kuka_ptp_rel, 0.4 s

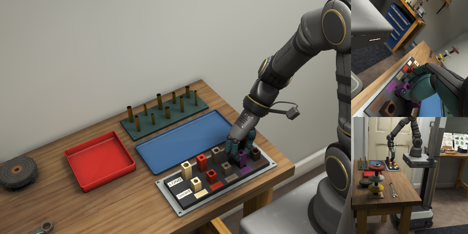R joints 11 12 2 133 46 53 -134, 334 61 885, -1 -1 -100, -2 100 -1, 14, tips 13 26 104, 20 53 105, 5 52 105. Torso joints 540. Base. Camera -251 511 1673, 67 -33 -67, -50 -86 -8

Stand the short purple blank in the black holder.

PTP_REL {A1 0.94, A2 2.16, A3 -0.01, A4 -0.63, A5 0.86, A6 0.95, A7 -3.66}
GRIP(0.0)
